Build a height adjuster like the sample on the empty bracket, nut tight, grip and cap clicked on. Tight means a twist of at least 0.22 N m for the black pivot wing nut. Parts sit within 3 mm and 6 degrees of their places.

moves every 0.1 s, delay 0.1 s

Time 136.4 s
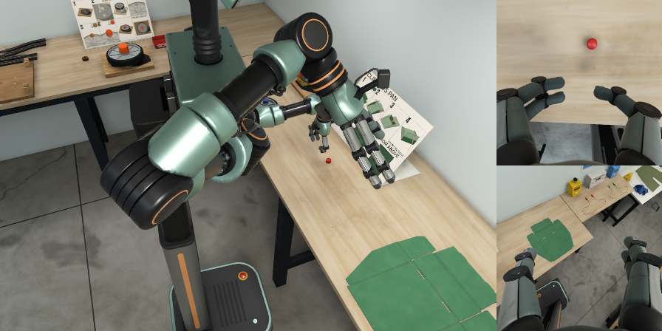C545 R559614371561573470475481405126t500425646i512574647m488574647e467597339 L577770543498600506528507404038t500528629i512473631m488473630e501711522

L533529500497501498500
L524525501
L511517501
L500509499
L497504499
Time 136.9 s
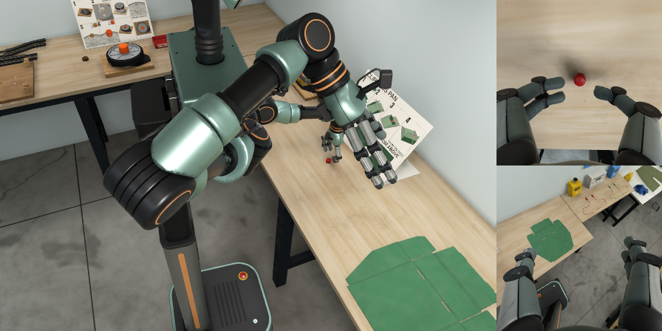C545 R559614372561573470475481405126t500425646i512574647m488574647e467597339 L588782543499600503527504404038t500528629i512473631m488473630e513704525

hold
hold
hold
L499508501500501500500
L499515501t500494500i500504500m500504500
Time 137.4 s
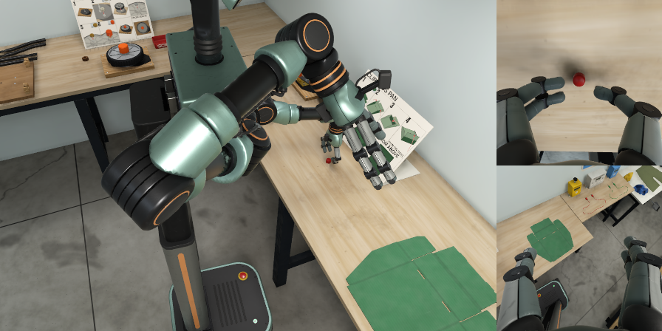C545 R559614371561573470475481405126t500425646i512574647m488574647e467597339 L588784543499600504526504404038t500528629i512473631m488473630e513704525

L498517501t500493500i500505500m500505500
L499514501i500505500m500505500
L499510500i500505500m500505500
L499506500i500505500m500505500
Lt500499500i500505500m500505500
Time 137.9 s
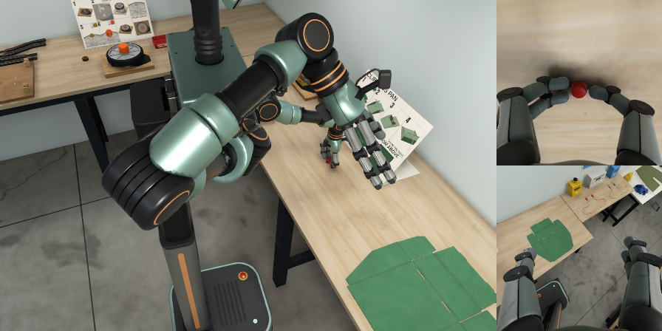C545 R559614371561573470475481405126t500425646i512574647m488574647e467597339 L588791543499600504526504404025t500522629i512479631m488479630e516702526

Lt500498500i500505500m500505500
Lt500497500i500505500m500505500
Lt500496500i500505500m500505500
Lt500496500i500505500m500505500
Lt500501500i500505500m500499500
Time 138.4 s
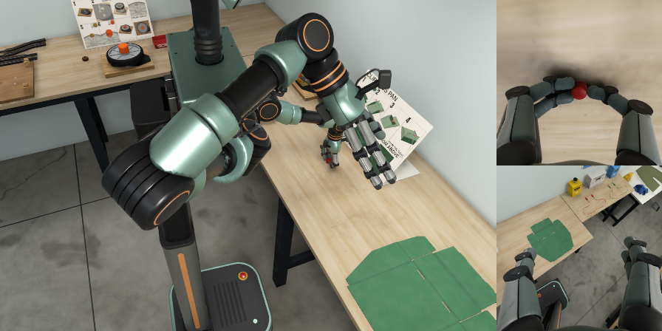C545 R559614371561573470475481405126t500425646i512574647m488574647e467597339 L588791543499600504526504404015t500518630i512487631m488486631e517702526

L499500500499500500500t500499499i500501499m500501499
Lt500496497i500502498m500503498
Lt500494497i500503498m500505498
L499498501i500503498
L499493501t500494498i500504498m500505498
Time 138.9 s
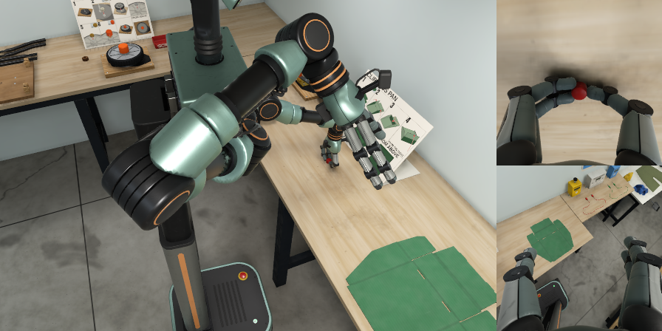C545 R559614372561573470475481405126t500425646i512574647m488574647e467597339 L588791543499600503526503404013t500518629i512488630m488487630e517701526

L498487500
L497483501t500495498
L495481504
L488481515501498500500
L478484526501496500500
